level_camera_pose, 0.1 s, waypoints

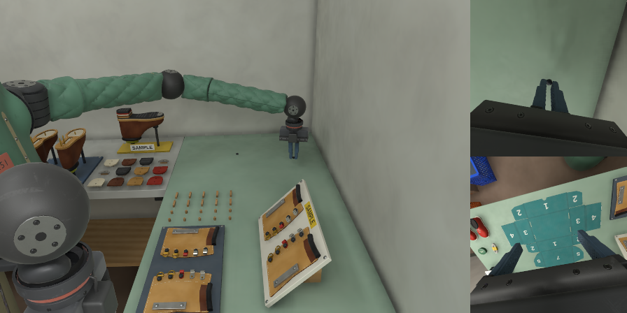R -183 383 272, 0 100 0, 1 0 100, 110. L 211 653 1361, 1 100 0, 96 -1 -26, 11. Base. Camera 707, -2 43 90, 100 4 0
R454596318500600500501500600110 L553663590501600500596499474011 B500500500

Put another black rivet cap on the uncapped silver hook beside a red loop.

L542659573500600500596500473001
